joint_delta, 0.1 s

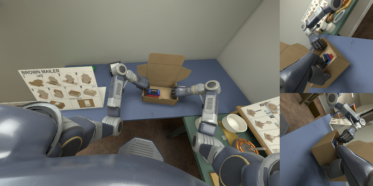R joints 29 29 -20 74 61 -97 -114, 509 -166 829, 36 25 -90, -28 95 14, 3, tips 19 38 123, 23 57 126, 4 54 127, -14 53 122, -29 53 110. L joints -12 25 15 89 40 -99 -87, 489 62 868, 25 -14 -96, 4 99 -14, 4, tips 15 -35 124, 20 -54 125, 4 -54 125, -13 -53 121, -28 -52 109. Torso joints 579. Base. Head 12 57. Camera 102 13 1427, 53 11 -84, 20 -98 0

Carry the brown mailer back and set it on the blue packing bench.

R470584506371522527459497t498531484i497486495m501494497r502495498l502496499 L507559493411486537485496t501469486i500521489m500505498r501506497l499501500 B500500500 E500500
